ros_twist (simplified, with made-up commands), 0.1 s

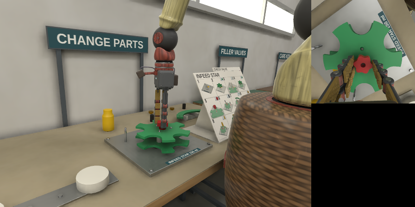R 429 -65 925, 0 0 -100, -57 82 0, 40. Base. Camera 182 525 1140, 41 -88 -23, -90 -43 2

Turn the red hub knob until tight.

twist: {linear: {x: -0.002, y: -0.004, z: 0.001}, angular: {x: 0.00, y: 0.00, z: 0.00}}
gripper: {position: 0.051}
cmd_vel: {linear: {x: 0.000, y: 0.000}, angular: {z: 0.00}}
